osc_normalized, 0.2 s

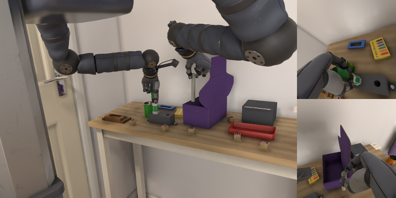R 529 40 233, 28 49 -83, 87 -49 0, 3, tips 15 34 124, 16 60 125, 7 45 63, -10 43 56, -22 42 51. L 524 251 109, -1 0 -100, -68 -73 0, 21, tips 16 -29 124, 24 -64 125, 6 -66 125, -10 -40 59, -21 -40 53. Base. Camera -193 -458 389, 67 70 -26, 71 -70 -7

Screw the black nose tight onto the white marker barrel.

[0.000, 0.000, 0.000, 0.000, 0.000, 0.000, 1.00, 0.000, 0.000, 0.000, 0.000, 0.000, 0.000, 0.000, 0.000, 0.000, 0.000, 0.000, 0.000, 0.000, 0.000, 0.000, 0.001, -0.001, -0.002, -0.001, -0.010, -0.629, 0.89, 0.000, -0.016, -0.007, -0.001, 0.008, -0.001, 0.000, 0.006, -0.001, 0.000, 0.000, 0.000, -0.002, -0.006, -0.007, 0.000, 0.000, 0.000]
